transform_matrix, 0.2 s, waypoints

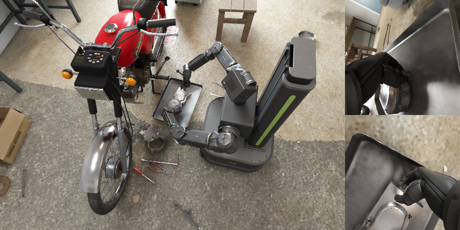R 473 -370 31, 27 67 -69, -26 -65 -72, 24, tips 13 21 104, 20 58 105, 5 57 105, -9 33 55, -18 33 50. L 461 -141 21, 24 -31 -92, 79 61 0, 2, tips 12 -31 103, 13 -55 104, 5 -38 53, -8 -36 47, -18 -35 43. Base. Camera 161 655 1551, 19 -44 -88, -96 -26 -7
right matrix: 0.929 -0.256 0.268 0.473 -0.371 -0.646 0.668 -0.370 0.003 -0.720 -0.694 0.031; gripper: 0.024; thumb: 0.013 0.021 0.104; index: 0.020 0.058 0.105; middle: 0.005 0.057 0.105; ring: -0.009 0.033 0.055; little: -0.018 0.033 0.050
left matrix: -0.563 0.791 0.240 0.461 0.725 0.612 -0.314 -0.141 -0.395 -0.003 -0.919 0.021; gripper: 0.002; thumb: 0.012 -0.031 0.103; index: 0.013 -0.055 0.104; middle: 0.005 -0.038 0.053; ring: -0.008 -0.036 0.047; little: -0.018 -0.035 0.043
base: 0.000 0.000 0.000

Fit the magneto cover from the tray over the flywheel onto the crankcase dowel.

right matrix: 0.929 -0.255 0.268 0.481 -0.370 -0.646 0.668 -0.366 0.003 -0.720 -0.694 0.030; gripper: 0.019; thumb: 0.013 0.026 0.103; index: 0.020 0.055 0.104; middle: 0.005 0.054 0.104
left matrix: -0.563 0.790 0.241 0.461 0.725 0.613 -0.314 -0.141 -0.396 -0.003 -0.918 0.022; gripper: 0.000; thumb: 0.018 -0.067 0.079; index: 0.026 -0.005 0.062
